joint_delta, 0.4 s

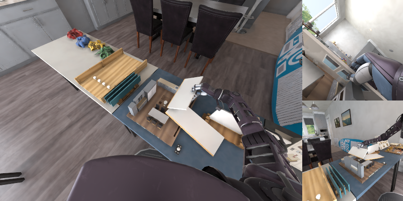R joints 37 42 -41 57 143 -64 -102, 549 -187 162, 28 65 -71, 26 66 70, 3, tips 13 31 104, 20 47 105, 4 47 105, -8 33 49, -18 33 44. Torso joints 726. Base. Head 10 58. Camera 119 9 673, 52 9 -85, 17 -98 0

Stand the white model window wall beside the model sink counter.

R528524462570450559580497t502518493i498493497m500492496r499502498l500501498 B500500500 E499500
